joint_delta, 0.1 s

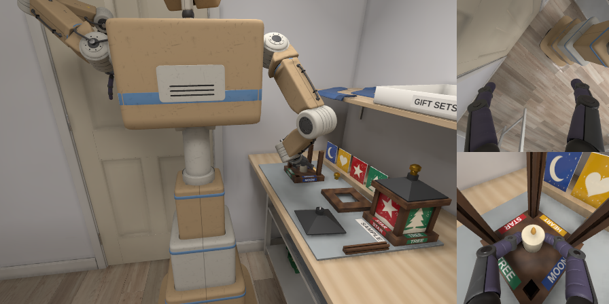R joints -46 19 -8 100 44 -18 130, 165 -515 62, 57 -58 -58, -72 -70 0, 32, tips 0 -24 146, 0 24 146. L joints 151 50 -134 135 -70 31 -150, 273 332 408, -1 0 -100, -72 -70 1, 126, tips 0 75 146, 0 -74 147. Torso joints 667. Base. Camera -814 -12 543, 93 -12 -36, -13 -99 -1

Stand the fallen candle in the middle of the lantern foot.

R498501500505499496498499t500499500i500501500 L500500500500500500500500 B500500500
